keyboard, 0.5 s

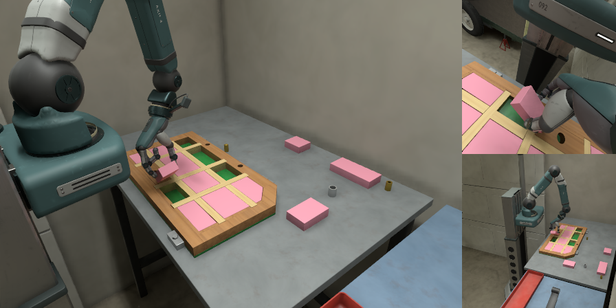R -203 430 726, 29 94 -15, -79 15 -59, 29, tips 15 15 124, 15 75 125, 7 44 67. Base. Camera 524, -2 48 88, 100 5 0

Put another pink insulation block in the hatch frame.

> d5 f16 s5 i1 e1 x15
